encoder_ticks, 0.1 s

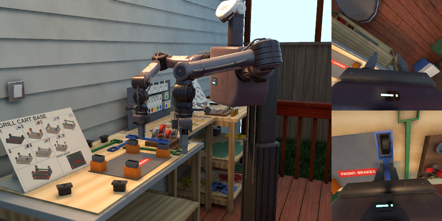R joints 95 51 -113 105 -71 -2 8, 451 -244 109, 0 -1 -100, -71 -70 1, 15. L joints 117 62 -123 112 -77 8 123, 438 304 196, 0 0 -100, 25 97 0, 52. Torso joints 799. Base. Camera 913 1465 564, -32 -93 -18, -94 33 0
3125,2632,766,3241,1239,2021,2140,15,3378,2749,647,3318,1175,2139,3442,52,799,0,0,2048

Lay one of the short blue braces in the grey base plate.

3124,2635,765,3239,1240,2021,2135,9,3378,2749,647,3318,1175,2139,3443,52,799,0,0,2048
